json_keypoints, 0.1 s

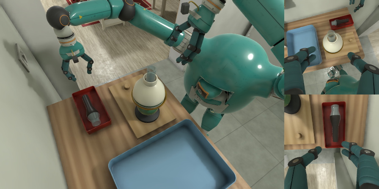R 497 -493 199, 6 13 -99, 92 -40 0, 52, tips 0 -35 146, 12 34 147, -12 34 147. L 311 -163 372, 43 -26 -86, -64 -76 -9, 83, tips 0 51 146, 12 -49 147, -12 -50 147. Base. Camera 744 -2 721, -49 -33 -81, -59 80 3
{"right": {"points": [490.1, -508.2, 317.5, 464.3, -478.7, 198.5, 530.1, -507.3, 198.8], "thumb": [0.0, -35.0, 145.7], "index": [11.5, 33.6, 146.9], "middle": [-11.5, 34.2, 146.5]}, "left": {"points": [259.5, -130.9, 475.1, 278.2, -202.0, 367.0, 344.7, -123.2, 376.2], "thumb": [0.0, 51.1, 145.5], "index": [11.5, -49.1, 147.0], "middle": [-11.5, -49.9, 146.9]}, "base": [0.0, 0.0, 0.000]}

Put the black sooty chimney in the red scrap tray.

{"done": true}
